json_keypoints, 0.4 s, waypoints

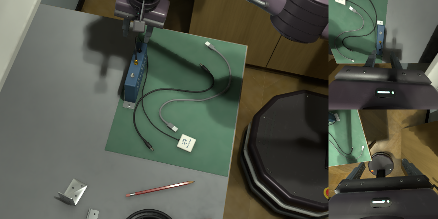R 503 -92 1052, 0 0 -100, 0 -100 0, 110. L 677 231 997, 12 0 -99, 99 6 12, 40. Camera 496 846 1834, 7 -46 -88, -96 -26 6
{"right": {"points": [503.6, -92.1, 1171.9, 503.5, -27.3, 1051.8, 503.4, -157.3, 1051.9]}, "left": {"points": [662.8, 230.5, 1116.3, 707.0, 232.4, 1000.8, 647.5, 228.7, 993.6]}}

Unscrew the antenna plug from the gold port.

{"right": {"points": [503.3, -91.6, 1171.9, 503.3, -26.7, 1051.8, 503.2, -156.7, 1051.9]}, "left": {"points": [673.9, 230.5, 1029.5, 706.0, 232.4, 910.0, 646.1, 228.8, 909.0]}}
